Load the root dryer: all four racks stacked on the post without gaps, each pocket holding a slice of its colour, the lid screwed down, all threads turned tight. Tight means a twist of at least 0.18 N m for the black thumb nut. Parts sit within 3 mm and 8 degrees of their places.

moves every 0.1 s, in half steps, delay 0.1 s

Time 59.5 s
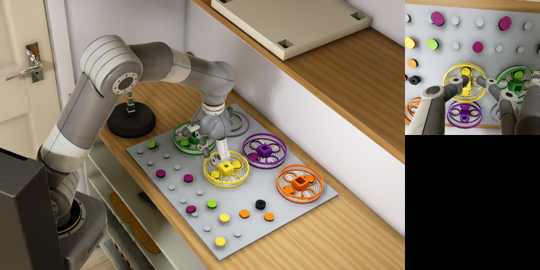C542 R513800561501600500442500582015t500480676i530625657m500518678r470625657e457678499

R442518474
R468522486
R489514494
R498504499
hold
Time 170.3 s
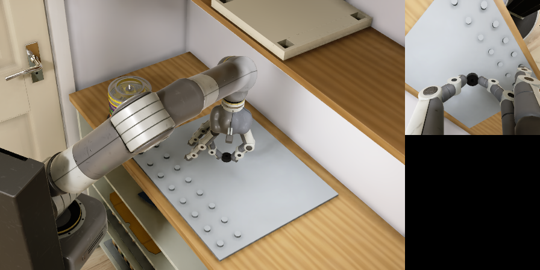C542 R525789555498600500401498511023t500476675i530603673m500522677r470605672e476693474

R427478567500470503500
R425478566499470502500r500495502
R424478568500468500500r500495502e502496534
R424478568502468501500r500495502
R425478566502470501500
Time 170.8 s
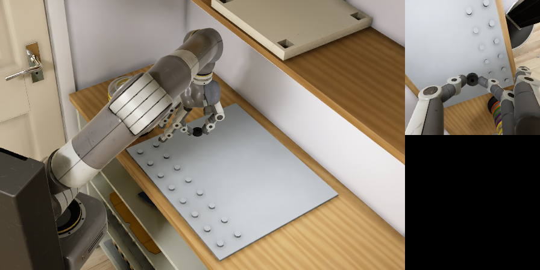C542 R504782574498600499402498480023t500476675i530603673m500522677r470598675e475690483

R425478569502470501500
R424478568500470500500
R425480566500468500500
R425484569502468501500e507508558
R424488568500470503500e509512562
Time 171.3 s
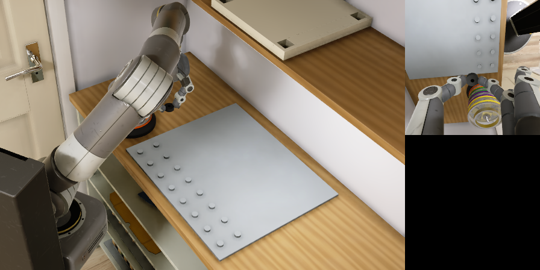C542 R483776593499600499413498452023t500476675i530603673m500522677r470596676e475689498

R425490569502470501500e502512567
R423494569502468501500e500512570
R424498568500470500500e497514573
R430500563500472500500
R446502549502478501500
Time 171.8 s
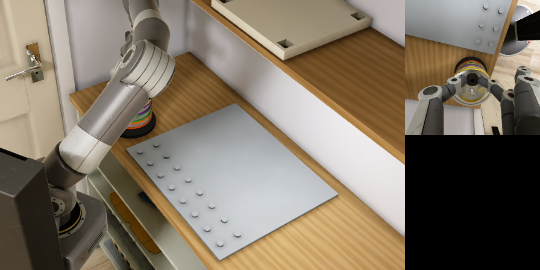C542 R461774613498600498431497428023t500476675i530603673m500522677r470596676e476692517

R463502532502486501500
R484500515502492501500
hold
R500500500
hold
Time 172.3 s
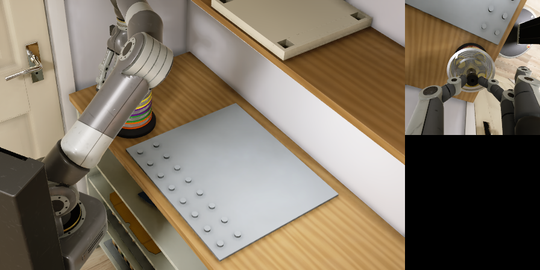C542 R452775621498600497441497420023t500476675i530603673m500522677r470596676e474694527

hold
R501502498
R503506500
R502512501
R500516500
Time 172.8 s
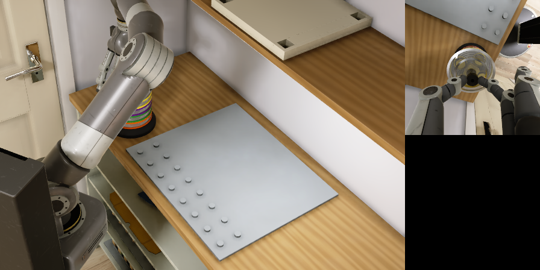C542 R453775621498600498441497420023t500476675i530603673m500522677r470596676e475694526

R498516499
R500512500
R500510500
R500510500
hold
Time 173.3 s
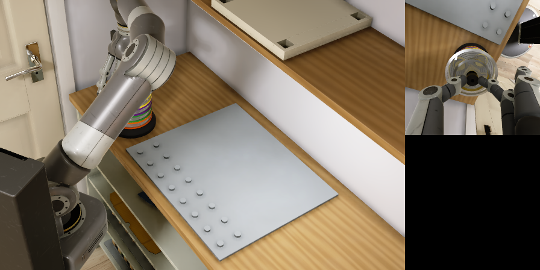C542 R453779621498600498441497420023t500476675i530603673m500522677r470596676e476696527

hold
R500502497500530500500
R500502497500562500500
R500502497500584500500e452464494
R500502497500600500500e418442493
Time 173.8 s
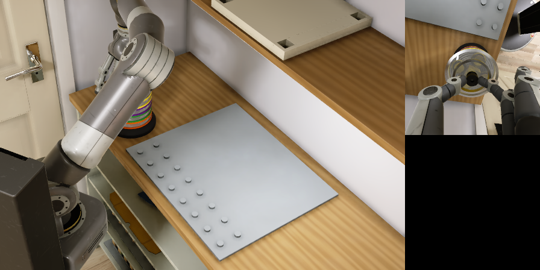C542 R453780621498600498428497430022t500476675i530603673m500521677r470596676e474694527

R498500499500604500500
R500500497500604500500
R500502497500602500500
R498502499500602500500
R498500499499602502500
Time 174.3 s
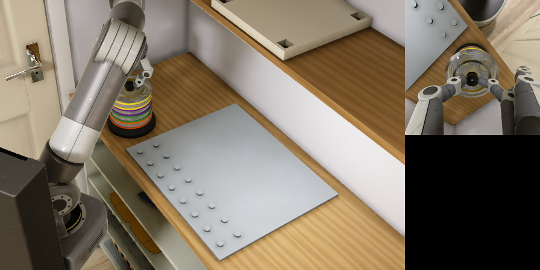C542 R453780621498600501404497527022t500476675i530603673m500521677r470596676e459684525

R500502497499602502500
R498502499500600500500
R498500499500602500500
R498502499500600500500
R498502499500598500500
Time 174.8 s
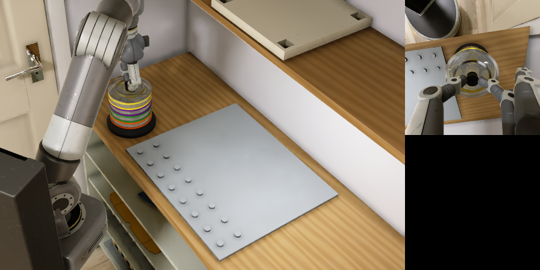C542 R453780621499600503469497595022t500476675i530603673m500522677r470596676e450680526

R498500499500598500500e483496502
R498500499500596500500
R498502499500596500500
R500502500500596500500
R500500500500598500500
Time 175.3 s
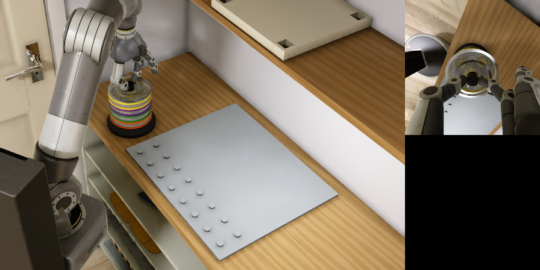C542 R453780621501600502551497586022t500476675i530603673m500522677r470596676e444679526

R500500500500598500500
R500502500500600500500
R500502500500600500500
R500502500500600500500e494502508
R500502500500600500500
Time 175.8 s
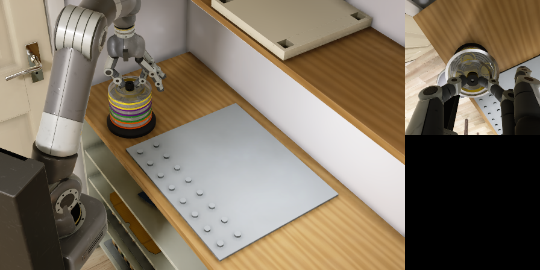C542 R453780621502600500600498498022t500476675i530603673m500522677r470596676e439678529

R500500500500600500500
R500500500500600500500
R501502498500600500500
R501502498500600500500
R501502498500602500500
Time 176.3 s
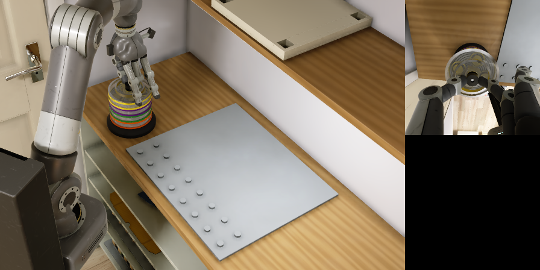C542 R453780621501600498562498422022t500476675i530603673m500522677r470596676e436678530

R501502498500602500500
R501502498500600500500e498500503
R501500498500584500500
R501502498500550500500
R500502497497524500500e489500504
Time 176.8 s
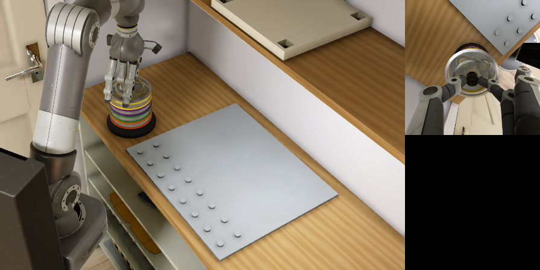C542 R453780621499600498471498404022t500476675i530603673m500521677r470596676e434678531

R501502498499516502500e473500510
R501504498500516500500e462498511
R500502497500516500500e457500510
R501502498500516500500e455502514
R501502498498514499500e455502514
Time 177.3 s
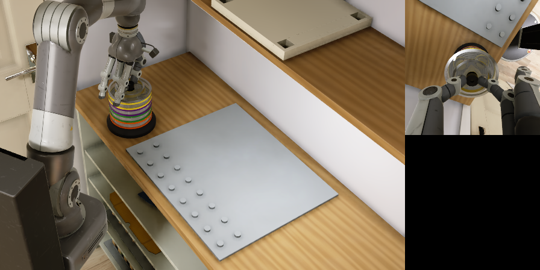C542 R453780621498600498446497416022t500476675i530603673m500521677r470596676e427678534

R500500500498510499500
hold
hold
hold
R501498498t500506498i500503498m500492498
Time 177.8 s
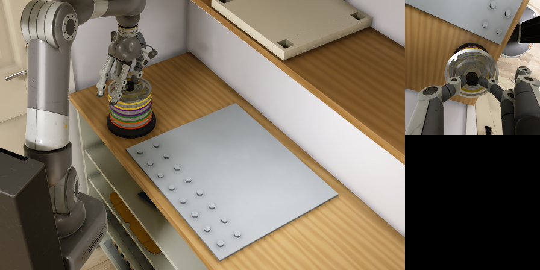C542 R453780621498600498440497420022t500476675i530603673m500521677r470596676e421678536

R501496498500494500500t500501500i500501500m500499500
R500496500500470500500t500499500m500501500
R500498500501442498500t500497500m500502500
R500498500502420501500t500497500m500503500
R498500499502406501500i500498501
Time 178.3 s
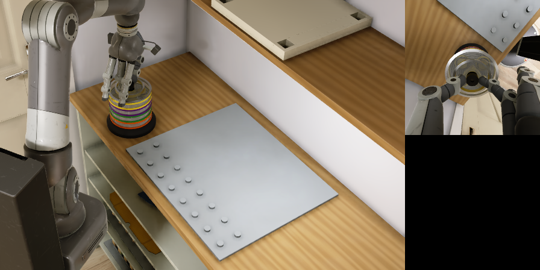C542 R453780621499600497468497405028t500473676i530604673m500524678r470596676e422678535

R500500500500400500500i500501499r500504498
R500500500500398500500t500499500i500508495m500501500r500511495
R499500502500398500500t500499500i500515490m500502500r500516491
R500500500500400500500t500499500i500513490r500516490
R498498499500400500500r500516489
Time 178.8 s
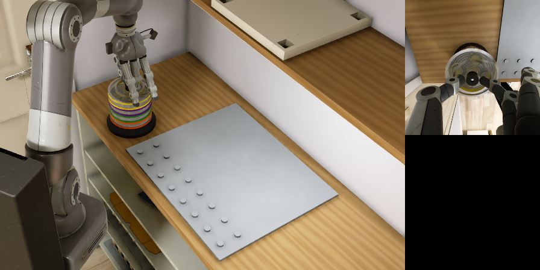C542 R453780621501600498561497420032t500471676i530613667m500526678r470607670e424678534

R498500499500400500500i500505496r500512491
R498500499502402501500i500507495r500509493
R500500500502404501500r500505495
R501500498500404500500i500505496
R501500498500404500500i500505496r500502498
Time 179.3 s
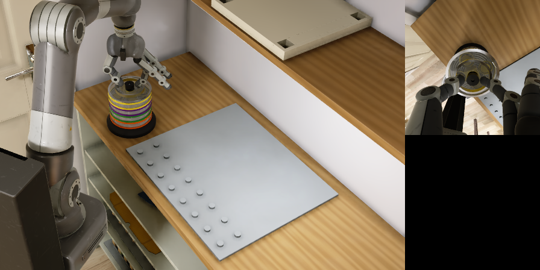C542 R452780621502600500600498504033t500471676i530619662m500527678r470623658e427677531

R500498500500404500500i500505496
R500498500500406500500i500504496
R500500500500404500500
R501500498500404500500
R501500498500404500500
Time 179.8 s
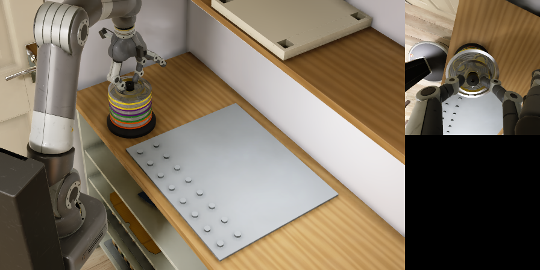C542 R452780621502600502563497577033t500471676i530624658m500527678r470625656e429676530

R501500498500406500500
R500500500500404500500
R500500500500404500500
R501500498500404500500
R503500500500404500500
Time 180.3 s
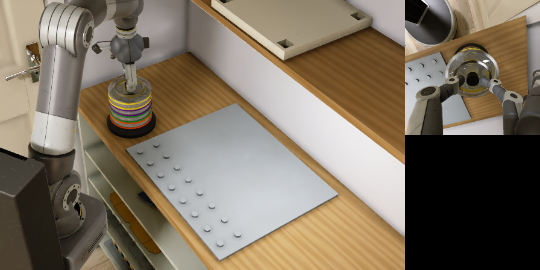C542 R452780621499600503466497594033t500471676i530625657m500527678r470625657e432676529

R502500501500406500500
R502500501500406500500
R500500500500404500500
R500500500500404500500
R500500500500404500500
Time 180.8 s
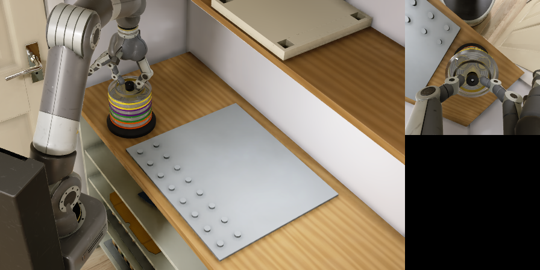C542 R453780621497600501407497537033t500471676i530625657m500527678r470625657e435677529

R502500501500404500500
R502500501500404500500
R500500500500402500500
R500500500500412500500
R499500502500428500500t500502500m500499500
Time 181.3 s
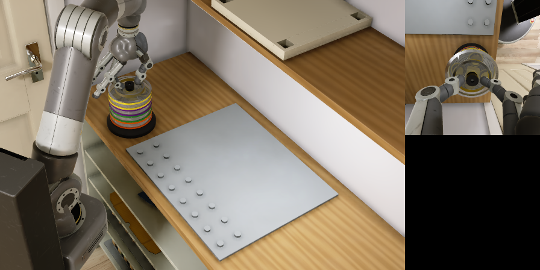C542 R453780621497600499421497439033t500471676i530625657m500527678r470625657e439678529

R499500502500456500500t500505500m500495500
R500502500500484500500
Rt500505500m500495500
Rt500502499i500499501m500497499r500500501
R500500500500522500500t500505498i500495504m500492497r500497503
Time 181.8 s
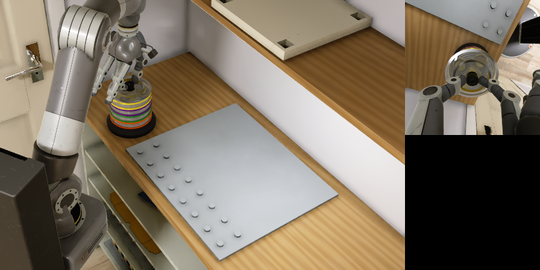C542 R453780621498600498440497420025t500475676i530625657m500523678r470625657e441679530

R500500497500550500500t500508497i500493506m500487495r500493506
R500500497500574500500t500509497i500492506m500487495r500493506
R500500500498592499500t500509497i500492506m500487496r500492506
R500500500500598500500i500492506r500492506
R500500497500598500500t500509497i500492505r500492506
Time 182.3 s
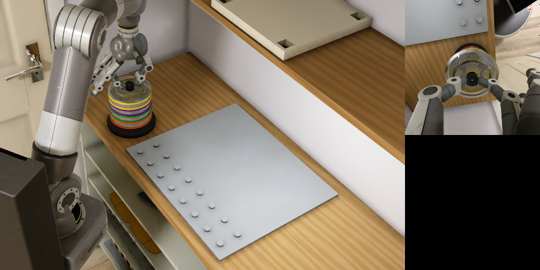C542 R453780621497600499404497471023t500476675i530615664m500522677r470616664e439678530

R500500497500598500500i500492505r500492505
R500500500500596500500i500492505r500492505
R498498499500596500500i500492505r500492505
R500500497500596500500i500492504r500492505
R498500499500596500500i500492504r500492505
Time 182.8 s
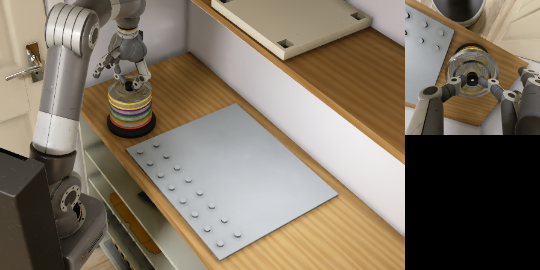C542 R453780621498600502420497561023t500476675i530603672m500522677r470605671e435677529

R498500499500596500500i500493504r500494503
R498500499500596500500
R498500499500596500500
R498500499499596502500i500498501r500498501
R498500499499596502500
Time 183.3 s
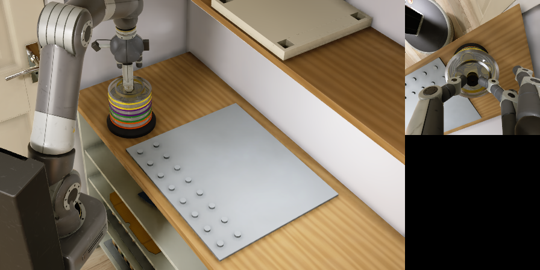C542 R452780621500600503492497600023t500476675i530596676m500522677r470597675e431676529

R500500500500594500500
R498500499500596500500
R498500499500596500500
R500500500500596500500
R500500500500596500500
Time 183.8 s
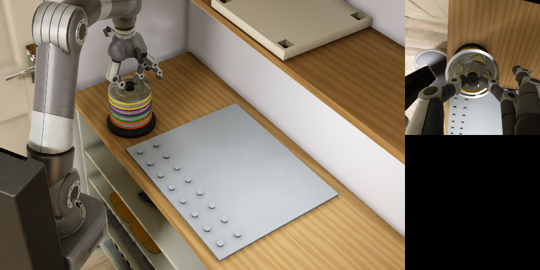C542 R452780621502600502581497558023t500476675i530595676m500522678r470596676e428676530

R500500500500596500500
R500500500499598502500
R500500500499600502500
R500500500500600500500
R500500500498600499500e498502506
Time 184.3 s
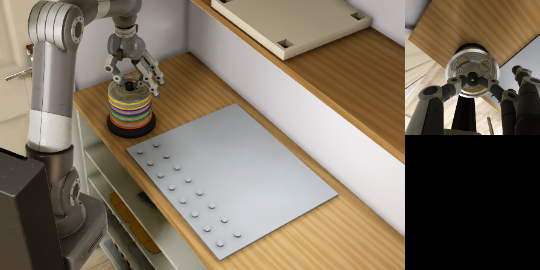C542 R453780621502600499594498467023t500476675i530595676m500522678r470596676e425677532

R500500500500600500500
R501500498500600500500
R500500497500600500500
R500500500500600500500
R501500498500600500500
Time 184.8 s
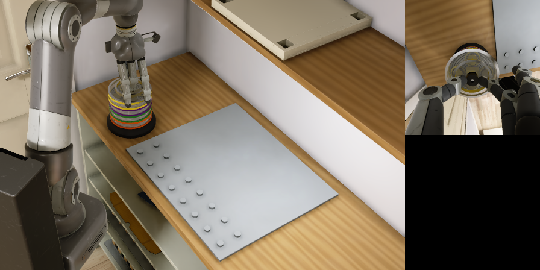C542 R453780621500600498525498403023t500476675i530595676m500522678r470596676e424678534

R501500498500602500500
R500500500500592500500
R500500500500576500500
R501500498500552500500
R500500500500522500500
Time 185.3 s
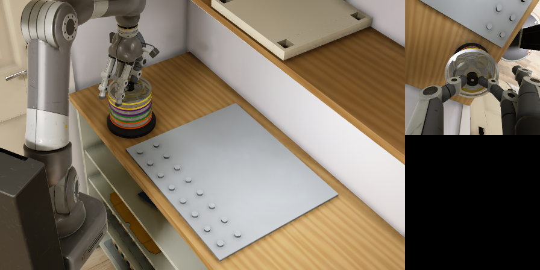C542 R453780621498600498444497417023t500476675i530595676m500522678r470596676e421678535

hold
hold
Rt500507498m500490497
R500498500500494500500t500502499m500497499
R500498500500470500500t500499500m500501500
R500498500500442500500t500498500m500502500
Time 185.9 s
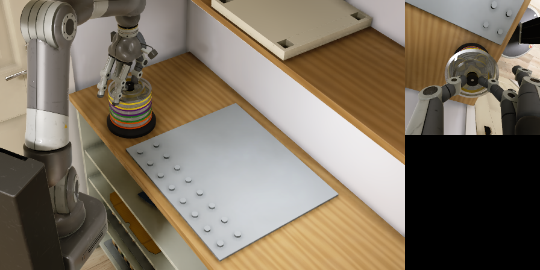C542 R453780621498600498442497419023t500476675i530595676m500522678r470596676e421678535

R500498500500420500500t500497500m500503500
R498500499500406500500t500497500
R498500499500400500500m500502500
R500500500500400500500t500498500
R500500500500400500500t500499500i500512494r500512493
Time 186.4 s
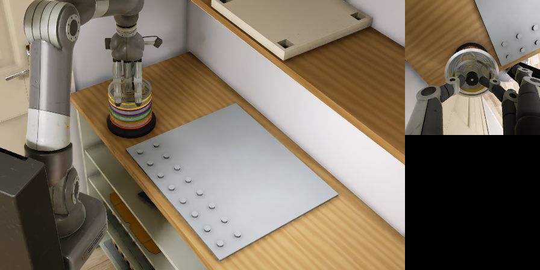C542 R453780621500600497506497400030t500472676i530595676m500525678r470596676e423678535

R500500500500398500500t500499500i500517491m500501500r500517490
R498498499502400501500i500517490m500501500r500517490
R498500499502400501500i500515489m500501500r500516489
R500500500500400500500i500513490r500513490
R500500500500404500500i500511491r500510492
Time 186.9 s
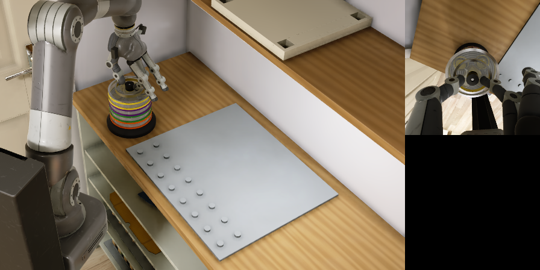C542 R452780621502600499586498449033t500471676i530611668m500527678r470612667e425677532

R500500500500404500500i500507494
R501500498500404500500i500504497
R501500498500406500500r500501499
R500500497500404500500
R500498497500404500500
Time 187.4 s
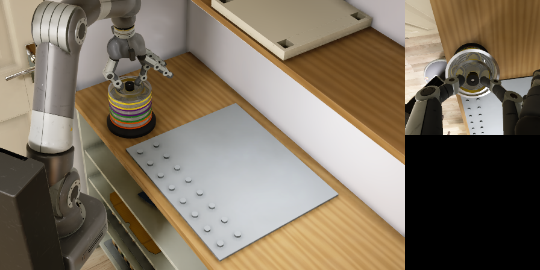C542 R452780621502600501587497549033t500471676i530625656m500527678r470624657e428677530

R500498500500404500500
R502500501500406500500
R501500498500406500500
R501500498499404502500
R500500500500404500500
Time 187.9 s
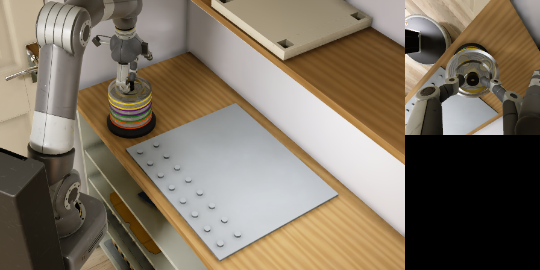C542 R452780621501600503512497599033t500471676i530625657m500527678r470625657e430676529

R502500501500406500500
R500498500500406500500
R502500501500404500500
R503502500500404500500
R500500500500404500500
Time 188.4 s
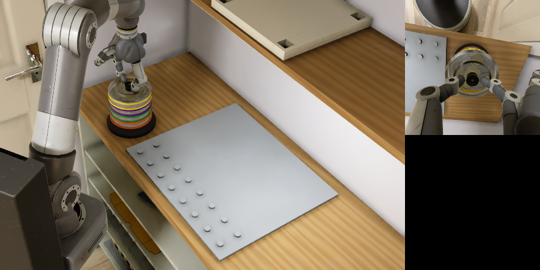C542 R453780621498600502427497569033t500471676i530625657m500527678r470625657e434677529

R500500500500404500500
R502500501500406500500
R502500501500406500500
R500500500500402500500
R500500500500402500500
